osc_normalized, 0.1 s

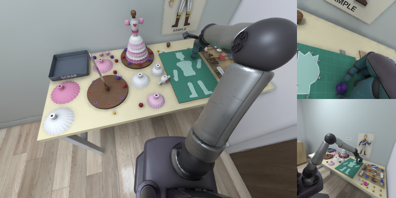R 656 -107 28, 0 0 -100, 98 -19 0, 17, tips 15 24 124, 15 69 125, 7 44 74, -10 40 66, -21 39 60. Base. Camera 10 155 547, 52 2 -86, 3 -100 0

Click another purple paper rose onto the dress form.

[0.000, 0.000, 0.000, 0.000, 0.000, 0.000, 0.73, -0.003, 0.011, 0.000, 0.000, -0.008, 0.002, 0.000, 0.000, 0.000, 0.000, 0.000, 0.000, 0.000, 0.000, 0.000, 0.000, 0.000, 0.000]
